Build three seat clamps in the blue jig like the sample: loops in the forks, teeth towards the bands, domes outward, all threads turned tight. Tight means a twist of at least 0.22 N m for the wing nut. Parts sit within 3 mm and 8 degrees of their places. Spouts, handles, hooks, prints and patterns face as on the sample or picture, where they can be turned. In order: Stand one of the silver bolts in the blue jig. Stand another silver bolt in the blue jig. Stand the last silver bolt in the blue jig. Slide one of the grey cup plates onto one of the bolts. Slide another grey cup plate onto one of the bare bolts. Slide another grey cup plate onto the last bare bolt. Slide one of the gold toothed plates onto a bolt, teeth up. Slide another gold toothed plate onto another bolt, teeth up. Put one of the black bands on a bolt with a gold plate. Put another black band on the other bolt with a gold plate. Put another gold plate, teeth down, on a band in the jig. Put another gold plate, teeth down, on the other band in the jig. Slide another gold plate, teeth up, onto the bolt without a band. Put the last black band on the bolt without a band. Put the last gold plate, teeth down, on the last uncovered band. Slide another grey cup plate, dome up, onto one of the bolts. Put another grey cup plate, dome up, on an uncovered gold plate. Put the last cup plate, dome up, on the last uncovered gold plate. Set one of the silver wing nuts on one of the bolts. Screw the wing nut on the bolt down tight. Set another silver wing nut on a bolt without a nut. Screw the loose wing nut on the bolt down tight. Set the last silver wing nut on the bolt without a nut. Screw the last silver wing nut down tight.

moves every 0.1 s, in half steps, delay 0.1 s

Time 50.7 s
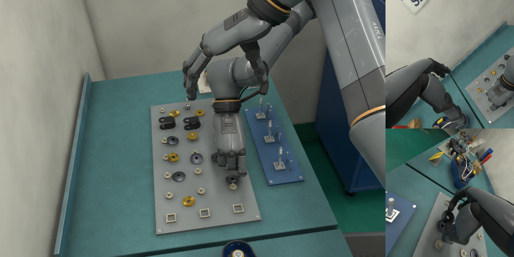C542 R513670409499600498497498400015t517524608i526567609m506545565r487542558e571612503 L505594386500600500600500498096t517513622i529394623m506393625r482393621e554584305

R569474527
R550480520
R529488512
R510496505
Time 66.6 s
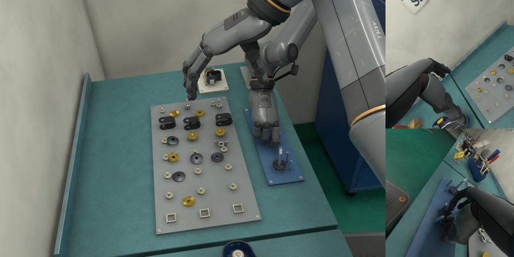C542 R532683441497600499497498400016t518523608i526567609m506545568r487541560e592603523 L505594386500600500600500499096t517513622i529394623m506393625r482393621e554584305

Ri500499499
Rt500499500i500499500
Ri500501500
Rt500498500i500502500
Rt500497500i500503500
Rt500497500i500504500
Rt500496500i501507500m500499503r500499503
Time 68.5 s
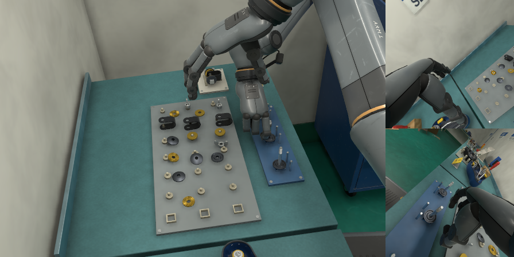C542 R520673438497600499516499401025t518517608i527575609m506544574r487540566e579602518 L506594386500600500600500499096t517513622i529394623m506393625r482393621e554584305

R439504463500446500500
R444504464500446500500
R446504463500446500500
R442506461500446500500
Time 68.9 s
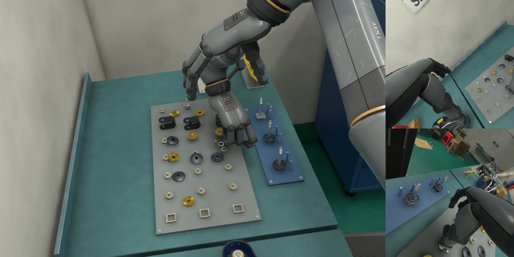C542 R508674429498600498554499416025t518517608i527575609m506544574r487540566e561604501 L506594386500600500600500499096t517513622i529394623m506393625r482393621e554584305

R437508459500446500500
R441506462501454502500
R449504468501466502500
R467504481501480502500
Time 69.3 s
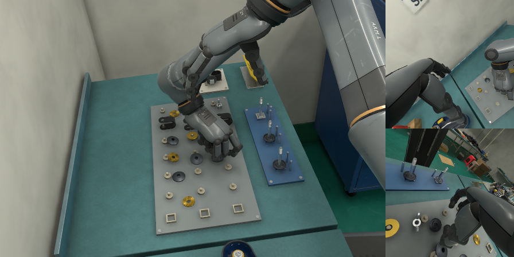C542 R497675422499600497578499437025t518517608i527575609m506544574r487540566e549602482 L505594386500600500600500499096t517513622i529394623m506393625r482393621e554584305

R486502492
hold
hold
hold
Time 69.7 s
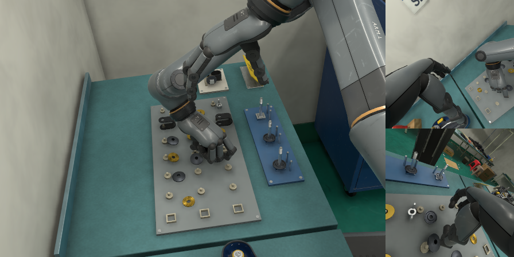C542 R494676420499600498581500442025t518517608i527575609m506544574r487540566e546600472 L506594386500600500600500499096t517513622i529394623m506393625r482393621e554584305

hold
R506510510
R512520523502502499500
R516530530501504497500
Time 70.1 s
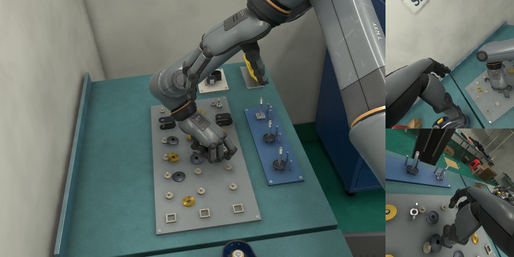C542 R495678422499600498581500441025t518517608i527575609m506544574r487540566e547601474 L505594386500600500600500499096t517513622i529394623m506393625r482393621e554584305

R515534528501504497500
R511532517502504499500
R504526507
R500516500
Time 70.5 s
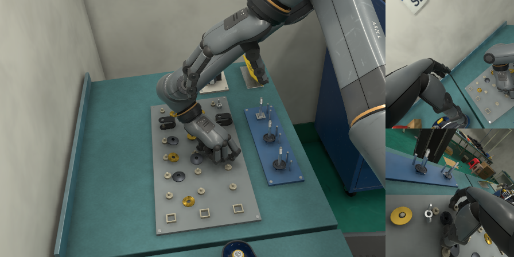C542 R497684426500600499579499439025t518517608i527575609m506544574r487540566e548604476 L505594386500600500600500499096t517513622i529394623m506393625r482393621e554584305

hold
hold
hold
Rt500506500i500495500
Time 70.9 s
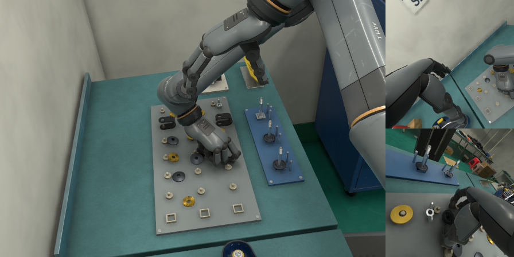C542 R497685426500600499579499439025t518517608i527575609m506544574r487540566e548604475 L505594386500600500600500499096t517513622i529394623m506393625r482393621e554584305

hold
Ri500495500
Ri500495500
Ri500495500
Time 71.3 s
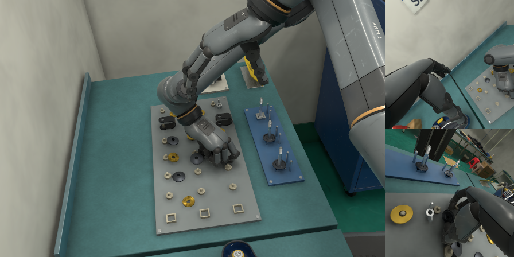C542 R497685426500600499579499439016t518523608i526569609m506544574r487540566e548604475 L505594386500600500600500499096t517513622i529394623m506393625r482393621e554584305

Rt500501500i500498500
Rt500499499i500499499
Rt500502498i500497498m500500497r500500498
Rr500500497
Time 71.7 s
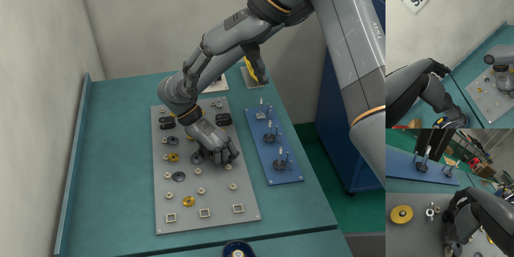C542 R497685426500600499579499439016t517523607i526567608m506544574r487540566e548604475 L505594386500600500600500499096t517513622i529394623m506393625r482393621e554584305

Rt500503499i500496499m500500497r500500497
Rm500500497r500500497
Rm500500497r500500497
Rm500500497r500500497
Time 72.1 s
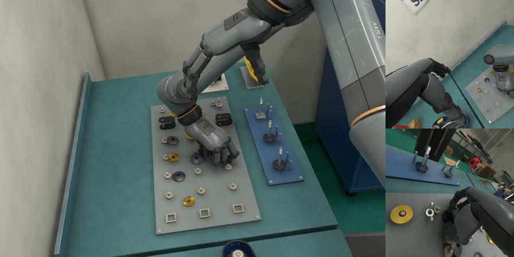C542 R497685426500600499579499439015t517524608i526567609m506544569r487540562e548604475 L506594386500600500600500499096t517513622i529394623m506393625r482393621e554584305

R500500500
R500498500m500500497r500501498
R500496500
R500494500
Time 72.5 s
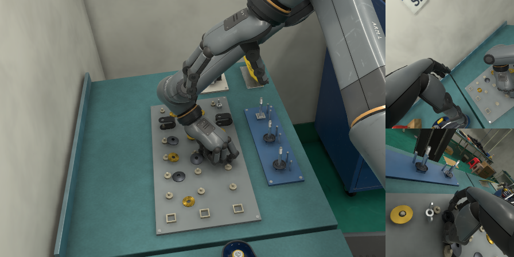C542 R497685426500600499579499439015t517524607i526567609m506544566r487541559e548604475 L505594386500600500600500499096t517513622i529394623m506393625r482393621e554584305

R500488500m500501499r500501499
R502480499
R507472512500506500500e505490542
R520464532500520500500
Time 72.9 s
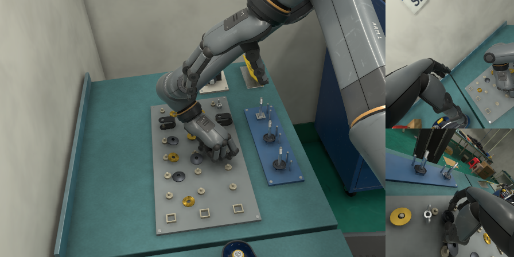C542 R498681427500600499578500438015t517524607i526567609m506545565r487542558e549603479 L505594386500600500600500499096t517513622i529394623m506393625r482393621e555584305

R533462553500534500500
R541466566499546498500
R544472569499552498500
R543474565499554498500
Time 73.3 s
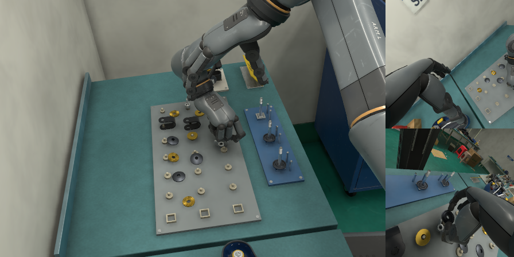C542 R504674438500600499559500419015t517524607i526567609m506545565r487542558e557602498 L505594386500600500600500498096t517513622i529394623m506393625r482393621e555584305

R541476562501554497500
R541476562501554497500e580464582
R542474563500552500500
R545472568500550500500
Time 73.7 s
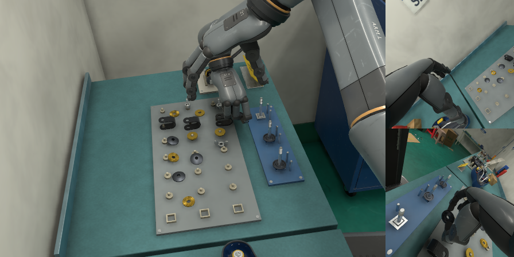C542 R514668454500600499518499402015t517524607i526567609m506545565r487542558e579595522 L505594386500600500600500498096t517513622i529394623m506393625r482393621e555584305

R542476563499542498500
R534482550499528498500
R519490531500516500500
R507496512
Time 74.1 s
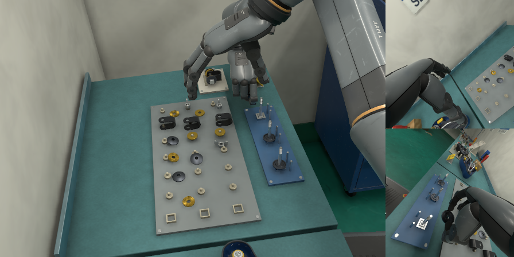C542 R521664464500600499495499400015t517524607i526567609m506545565r487542558e591587529 L506594386500600500600500498096t517513622i529394623m506393625r482393621e555584305

hold
hold
hold
R518502505499500498500
